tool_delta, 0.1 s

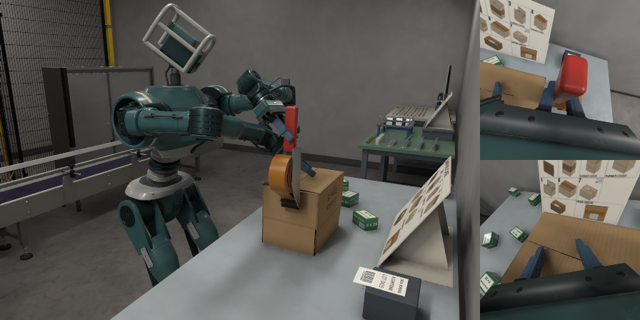R 240 354 1182, 80 60 1, 1 0 -100, 60. L 147 202 1009, 57 70 -42, -51 -10 -85, 22. Base. Camera 577, 0 26 97, 100 0 0

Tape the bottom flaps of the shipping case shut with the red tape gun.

R494501504500498500500 L501497501503500503478 B500500500
